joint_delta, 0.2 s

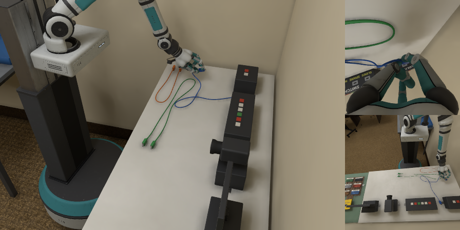R joints -42 50 110 23 -23 -17, 559 405 71, 59 33 -73, 59 44 68, 49, tips 0 28 100, 8 -2 146, 20 28 147, -20 28 147, -9 -2 146. Torso joints 757. Base. Camera 978 -991 1012, -28 70 -66, 93 37 0

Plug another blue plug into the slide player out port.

R475525448724486368500t500500500i481501488m499500499r500500500l520502487
